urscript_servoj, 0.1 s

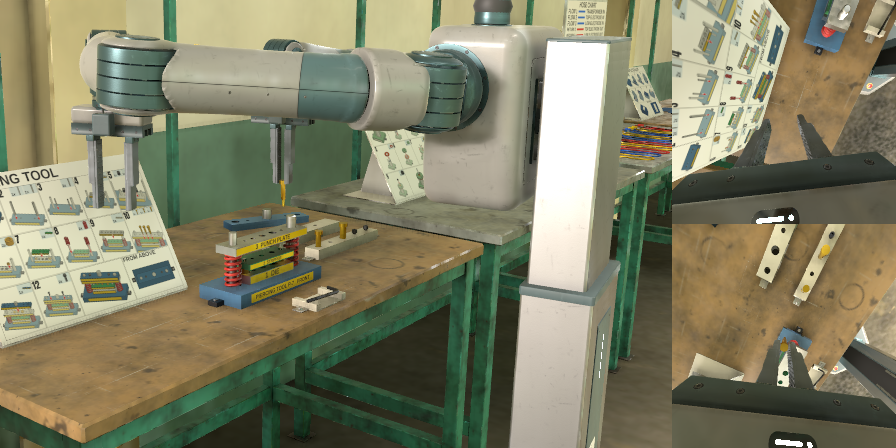R joints 84 34 -80 114 -91 98 -20, 540 -132 206, -1 0 -100, -99 -16 1, 14. L joints 96 51 -92 100 93 -92 -25, 614 323 229, 0 0 -100, -96 -28 0, 49. Torso joints 736. Base. Camera -403 1490 579, 43 -87 -24, -89 -45 3
servoj([1.4722, 0.5945, -1.3959, 1.9856, -1.5958, 1.7162, -0.3509]) # right
rq_move(226) # right
servoj([1.6674, 0.8935, -1.6053, 1.7454, 1.6316, -1.6016, -0.4309]) # left
rq_move(157) # left
set_torso([0.736])
set_base([0.000, 0.000, 0.0000])

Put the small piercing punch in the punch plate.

servoj([1.4741, 0.4077, -1.4088, 1.9301, -1.6160, 1.7120, -0.2828]) # right
rq_move(255) # right
servoj([1.6672, 0.8943, -1.6050, 1.7459, 1.6320, -1.6009, -0.4311]) # left
set_base([0.000, 0.000, 0.0004])
